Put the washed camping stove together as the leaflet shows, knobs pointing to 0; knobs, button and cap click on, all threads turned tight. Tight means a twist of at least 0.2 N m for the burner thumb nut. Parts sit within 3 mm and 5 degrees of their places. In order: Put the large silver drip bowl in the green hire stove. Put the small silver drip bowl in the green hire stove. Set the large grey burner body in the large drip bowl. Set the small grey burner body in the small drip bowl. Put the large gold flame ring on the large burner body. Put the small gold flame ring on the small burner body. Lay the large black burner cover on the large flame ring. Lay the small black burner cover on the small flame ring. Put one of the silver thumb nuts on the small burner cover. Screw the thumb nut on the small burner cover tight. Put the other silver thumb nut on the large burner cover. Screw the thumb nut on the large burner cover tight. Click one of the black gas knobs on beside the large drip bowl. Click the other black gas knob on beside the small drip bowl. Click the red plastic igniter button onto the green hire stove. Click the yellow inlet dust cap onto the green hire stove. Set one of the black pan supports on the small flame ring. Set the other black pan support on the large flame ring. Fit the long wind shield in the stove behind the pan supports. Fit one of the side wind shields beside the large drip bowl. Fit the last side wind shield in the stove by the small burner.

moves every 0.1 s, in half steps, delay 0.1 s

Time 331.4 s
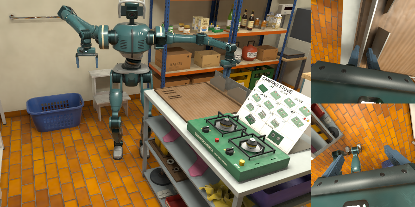C527 R394659686501600499401501490110e349582743 L639683726500600499408500460022e595628788

L500518500
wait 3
L500500500
L498500500
hold
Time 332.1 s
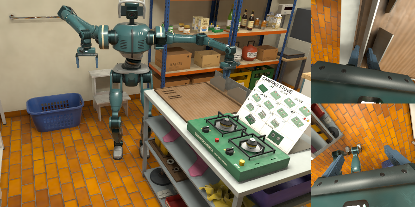C527 R394659686501600499401500490110e349582743 L639686726500600499408500460022e595628788

hold
hold
L500500498500500500478
hold
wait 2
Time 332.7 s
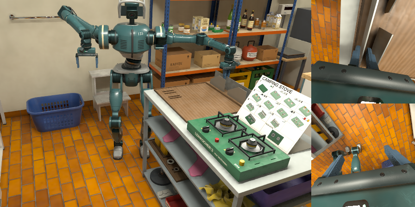C527 R394659686501600499401500490110e349582743 L639686726500600499408500460009e595628788

hold
hold
L500488500
L500468500
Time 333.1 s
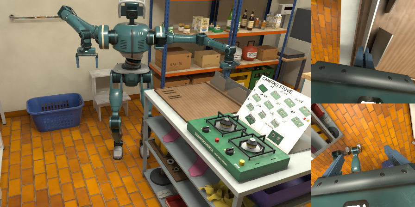C527 R394659686501600499401500490110e349582743 L639685726500600500408500460003e595628788

L500440498
L500414498
L500400498
L500396500
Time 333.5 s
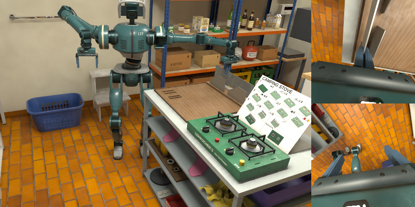C527 R394659686501600499401500490110e349582743 L639670726499600500409500460003e595628786

L500398498498504498500
L495402497500512498500
L493422495500518498500e497484472
Re500496500 L493448495500518500500e498478488
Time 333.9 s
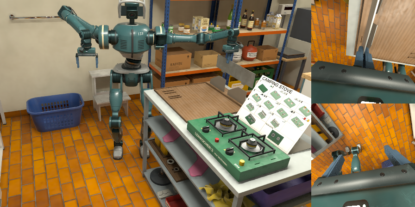C527 R394659686500600499401500490110e349582743 L638650726500600501406500467003e595626780

L495470497498514500500e497476496
L498484498e498488502
L498494498498502498500e501498504
Le500500502
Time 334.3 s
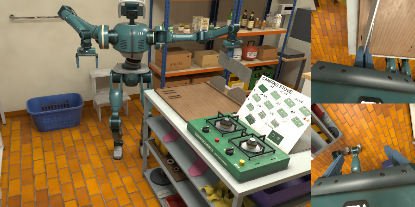C527 R394659686501600499401500490110e349582743 L637647726500600501404500473003e595623779

hold
hold
hold
B500499499
B502496497
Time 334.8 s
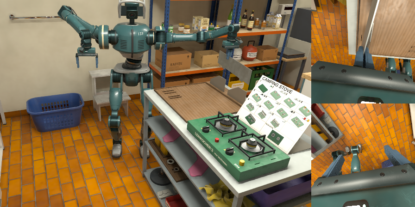C527 R394659686501600499401500490110e349582743 L637647726500600501404500473003e595623779

L500496500 B504492492
B507487486
B509481480
B512476476
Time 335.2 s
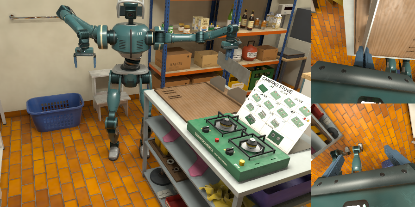C527 R388659686500600499400500493110e342582744 L632647718500600501403500475003e590623771

B513472472
B515469469
B516466465
B517463463
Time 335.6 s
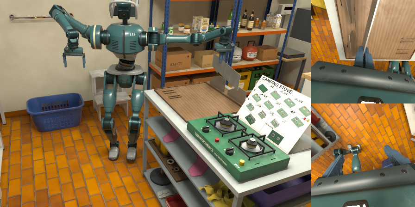C527 R368659685500600499400500501110e326582747 L613647697500600501401500484003e575623753

B518462461
B518461460
B518461460
B518462462
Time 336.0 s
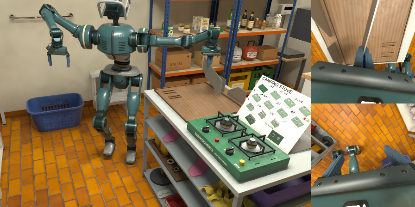C527 R341659688500600499401500512110e307582754 L586647672500600501400500495003e554623731

B517463463
B516465465
L500498500 B515468468
B513473472
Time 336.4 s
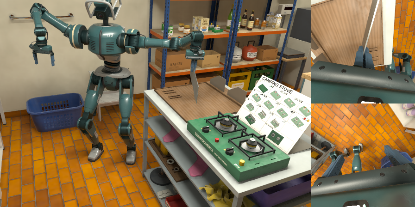C527 R316659693500600499403501523110e290582762 L558647651500600501400500506003e534623713

B511477476
B509481480
B507486485
B505491491
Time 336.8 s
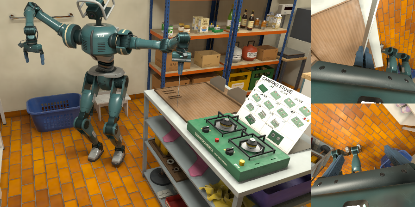C527 R301659697500600499404501529110e280582768 L540647639500600501401500512003e521623704

hold
B504500501
B509503505
B517505509
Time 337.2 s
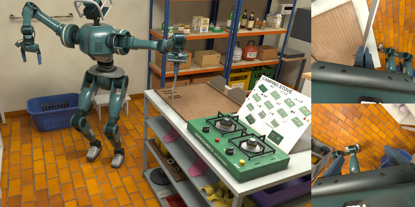C527 R299659697500600499405501530110e279582766 L537647637500600501401500513003e520623702

B524507513
B530510516
B536512520
B542514524
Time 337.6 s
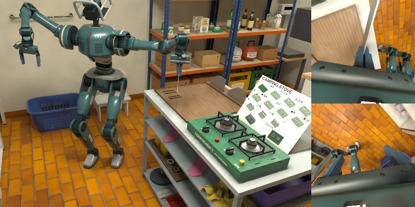C527 R302659682500600499403501526110e280582748 L542647632500600501400500509003e523623696

B548515527
B553517529
B557519531
B561521534
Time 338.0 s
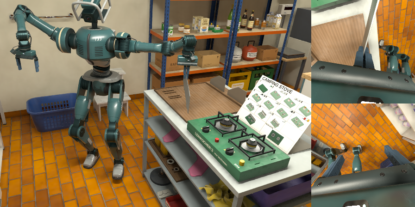C527 R309659653500600499402501518110e282582715 L553647622500600501400500501003e529623683

B565522536
B567523538
B569523539
B571524540
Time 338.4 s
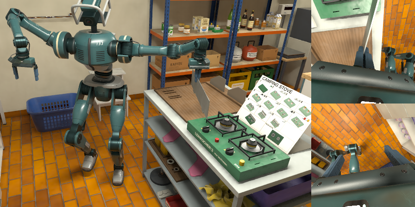C527 R323659615500600499400500508110e290582674 L569647610500600501400500490003e539623669

B572524540
B571525539
B571525539
B569524539
